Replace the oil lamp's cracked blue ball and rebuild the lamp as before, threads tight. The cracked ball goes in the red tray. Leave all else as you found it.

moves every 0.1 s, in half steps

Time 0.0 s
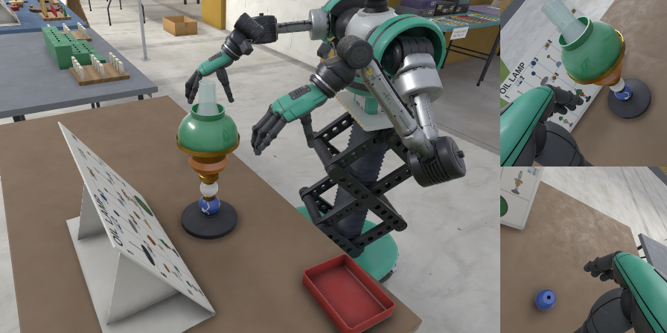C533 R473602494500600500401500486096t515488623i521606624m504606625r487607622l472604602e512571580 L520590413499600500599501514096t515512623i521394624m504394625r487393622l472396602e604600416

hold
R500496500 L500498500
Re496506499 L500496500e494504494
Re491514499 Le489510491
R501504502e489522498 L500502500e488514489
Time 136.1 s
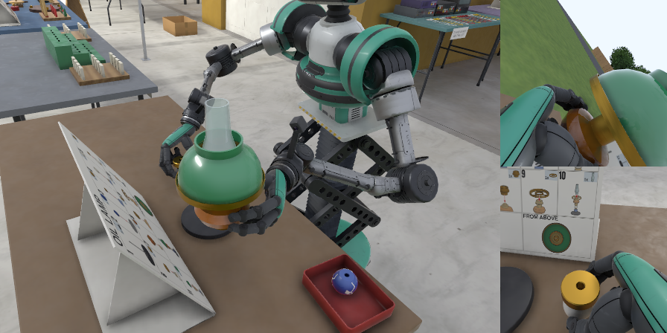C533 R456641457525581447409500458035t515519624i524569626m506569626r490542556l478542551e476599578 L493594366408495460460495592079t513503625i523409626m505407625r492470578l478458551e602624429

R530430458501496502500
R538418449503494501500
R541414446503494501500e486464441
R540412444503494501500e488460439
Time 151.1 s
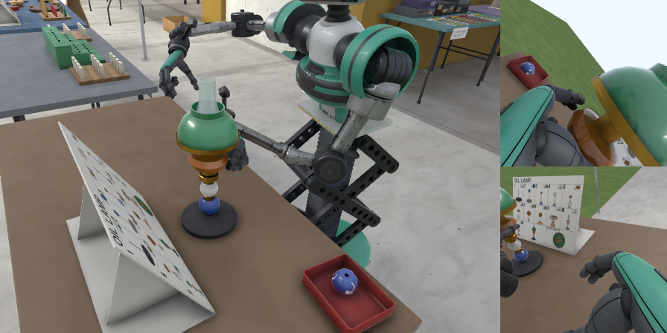C533 R450606519550572452431500428075t515501625i524592626m506591625r490540566l478539560e494576626 L481610425457500410410500543096t515511623i524395624m506395625r490460566l478461560e561636466

L478490491499444503500e396454536
L488494489500470500500e446472535
hold
L498498501
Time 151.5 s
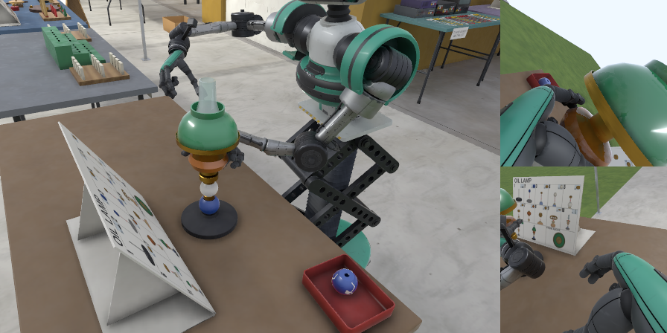C533 R450605519550572452431500428075t515501625i524592626m506591625r490540566l478539560e494576627 L480610423476499403403500524096t515511623i524395624m506395625r490460566l478461560e547629472

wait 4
L498500501
hold
hold
Li500502501
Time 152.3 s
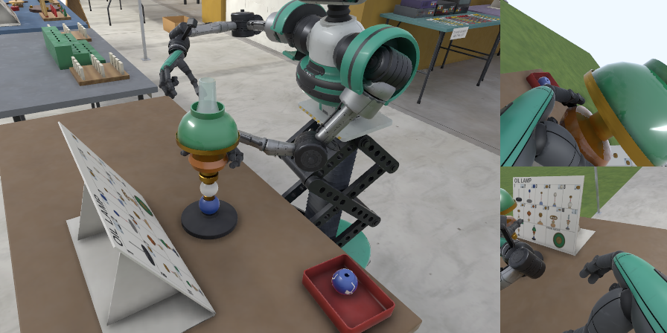C533 R450605519550572452431500428075t515501625i524592626m506591625r490540566l478539560e494576627 L480610423475500403403500525096t515511623i524395624m506395625r490460566l478461560e547629472

Lt500495501i500508501m500505500
L502500499i500507501
Li500505500m500505500
Lt500495500i500504500m500505500
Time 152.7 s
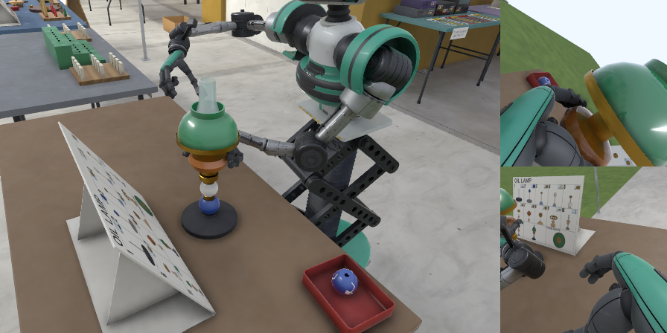C533 R450605519550572452431500428075t515501625i524592626m506591625r490540566l478539560e494576627 L480610423475500403403500525090t515506624i524403626m506400625r490460566l478461560e547629472

L500500500500502500500t500495500i500504500m500505500
Lt500499500i500504500m500505500
Lt499501500i500499500m500505500
L503498501500504500500t499494501i499501500m500502500
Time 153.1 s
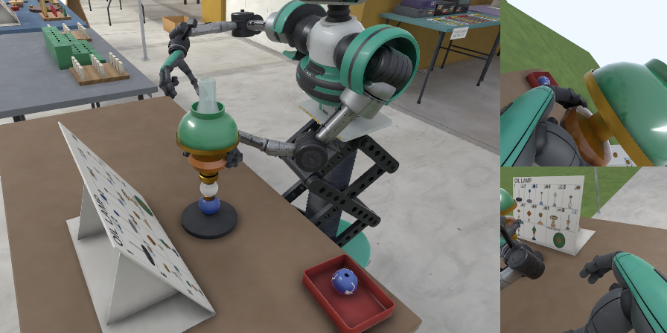C533 R450605519550572452431500428075t515501625i524592626m506591625r490540566l478539560e494576626 L480610423474500403403500526087t515506624i524404625m506404625r490460566l478461560e547630472

L503498501500514500500t500487501i499504500m500503500r500499498l501500498e521512480
L506500498500528500500t500481502i499508501m500506500r500500497e543522458
L511500494502554499500m500507500l501500497e586536437
L514500491501580497500i500509501m500509500r500500497e633540425
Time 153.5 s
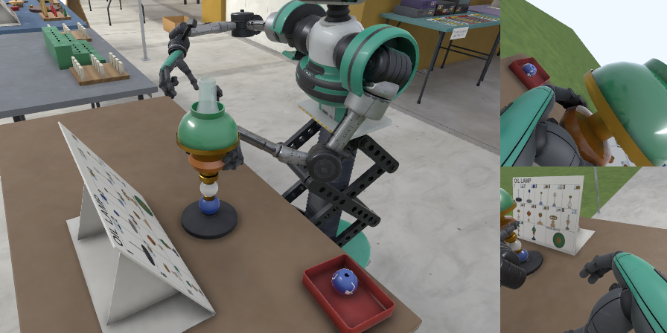C533 R450606519550572452431500428075t515501625i524592626m506591625r490540566l478539560e494576627 L480610423448500414414500552083t516503625i524405625m506404625r491460563l479461557e556634464

L514502487499600498500m500508500r500500497l501500497e669528406
L513502483499608498500t499483501i499508501e686496382
L512502479499610498500i499507501r500500497l500500498e684454359
L509502478499606498500l500500498e671406344
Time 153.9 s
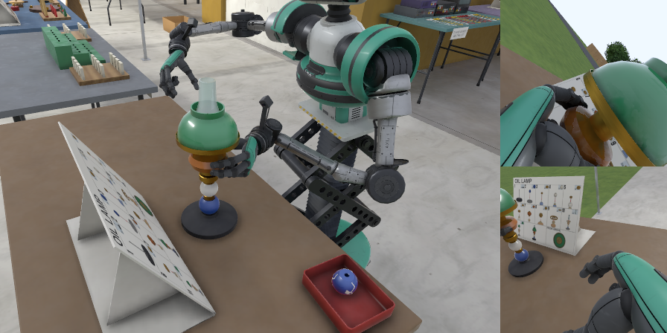C533 R450605519550572452431500428075t515501625i524592626m506591625r490540566l478539560e494576627 L480609422404500473473500596083t517504625i524407626m506405625r491460560l479461554e592634442

L507502478500602500500
L506500479500596500500t497482501m501505500r499499498l500499498
L502500480501590497500e573364412
L499500484501582497500
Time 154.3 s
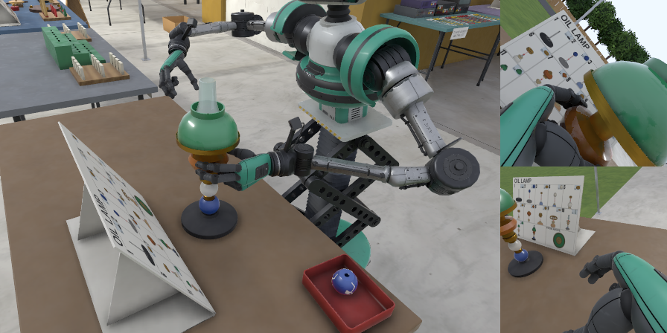C533 R450605519550572452431500428075t515501625i524592626m506591625r490540566l478539560e494576627 L480608423408499538538500592083t517502625i524406626m506404625r490459557l479460552e615607417

L497500486499574498500t497483501m501507500r500499499l500499499
L495504485499570496500
L493504486499572496500
L492504488499576498500t497485501i498509501m500509500r500499499l500499499
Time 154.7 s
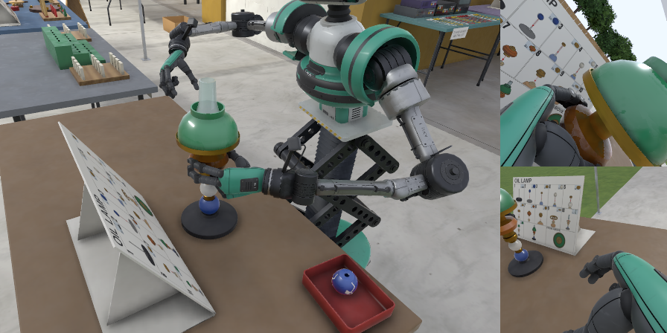C533 R450605519550572452431500428075t515501625i524592626m506591625r490540566l478539560e494576626 L480608422433500574574500567083t516502625i525405625m507403625r490459557l478459552e612613420

L489504491500578500500
L485504494500580500500e375488456
L484502497499582498500e358472455
L485502499497578499500e346466470
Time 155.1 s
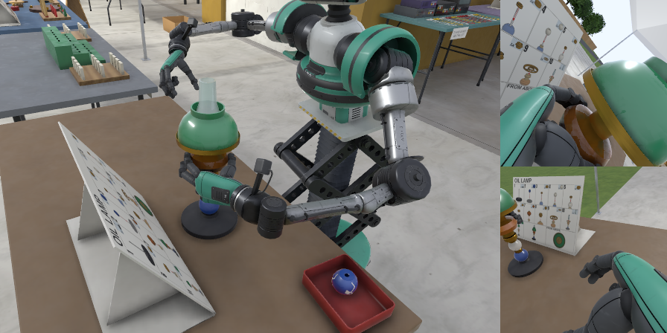C533 R450605518550572452431500428075t515501625i524592626m506591625r490540566l478539560e494576626 L480607421490499600600500510082t516501625i525404625m506403625r490458556l478458551e587613413

L485500501497572499500
L486500503497568499500
L487500505497560499500
L491498503497548499500
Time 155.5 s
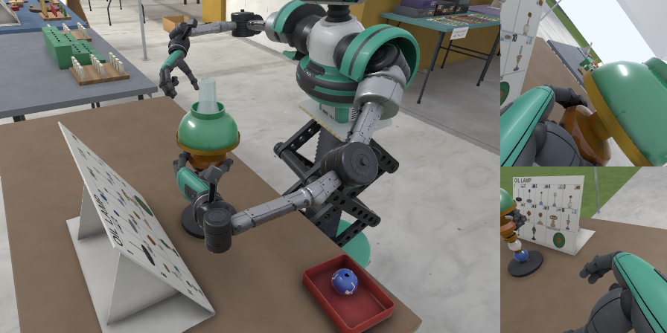C533 R450605519550572452431500428075t515501625i524592626m506591625r490540566l478539560e494576627 L479608421530499595595501470082t516502625i524405626m506404625r490458556l478458551e556604414

L495498504497530499500
hold
L501500502498504501500
hold
